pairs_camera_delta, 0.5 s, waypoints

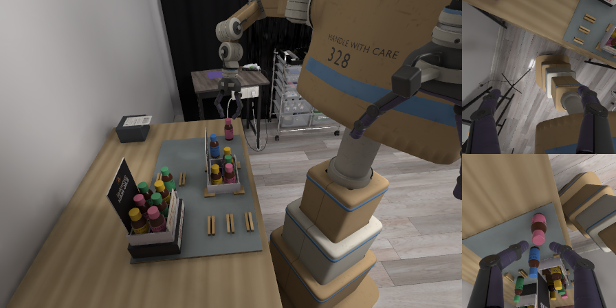R -11 -160 935, -5 91 42, 93 19 -30, 34, tips 0 -26 146, 0 25 147. L 242 3 322, 5 78 63, -47 -54 70, 126, tips 0 75 146, 0 -74 147. Base. Camera 591, -4 -78 -63

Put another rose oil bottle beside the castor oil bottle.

R: position x=+0 y=+14 z=+14 rotation rx=+0.1 ry=+0.0 rz=+0.0 grip=-16 thumb thumb_x=+0 thumb_y=+9 thumb_z=+0 index index_x=+0 index_y=-10 index_z=+0 | L: position x=+0 y=+0 z=+0 rotation rx=+0.0 ry=+0.0 rz=+0.1 | base forward=+0 left=+0 turn_left=+0.0
